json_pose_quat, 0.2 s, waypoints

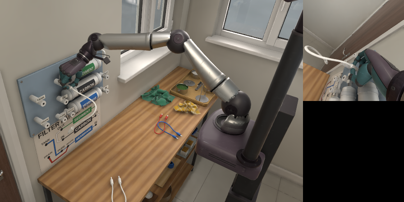R 700 292 497, 15 25 -96, 5 96 26, 3, tips 17 33 107, 19 57 108, 6 45 62, -10 43 55, -22 42 50. Camera -39 939 1108, 38 -73 -57, -85 -51 9
{"arm": {"position": [0.700, 0.292, 0.497], "rotation": [0.074, 0.033, 0.988, 0.130], "gripper": 0.003, "thumb": [0.017, 0.033, 0.107], "index": [0.019, 0.057, 0.108], "middle": [0.006, 0.045, 0.062], "ring": [-0.010, 0.043, 0.055], "little": [-0.022, 0.042, 0.050]}}

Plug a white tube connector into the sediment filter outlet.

{"arm": {"position": [0.702, 0.293, 0.497], "rotation": [0.075, 0.034, 0.988, 0.131], "gripper": 0.000, "thumb": [0.017, 0.041, 0.103], "index": [0.021, 0.045, 0.100], "middle": [0.006, 0.045, 0.063], "little": [-0.021, 0.041, 0.050]}}
